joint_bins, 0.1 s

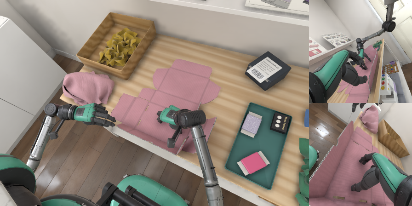R joints 38 21 -39 94 60 -76 -42, 475 -14 20, 0 0 -100, 16 99 0, 82, tips 15 -3 125, 24 94 126, 6 95 125, -10 40 66, -21 39 59. L joints -14 24 21 119 106 -79 -74, 356 195 110, 23 -63 -74, -24 70 -67, 46, tips 15 -16 125, 23 -77 125, 6 -78 125, -10 -40 66, -21 -39 59. Torso joints 231. Base. Camera 273 -211 776, 31 36 -88, 46 -87 -19

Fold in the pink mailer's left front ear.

128 128 128 128 128 128 128 192 128 128 128 128 128 128 128 128 128 128 128 128 128 128 128 128 128 128 128 128 128 128 122 128 128 128 128 128 128 128 128 128 128 128 128 128 128 128 128 128 128 128
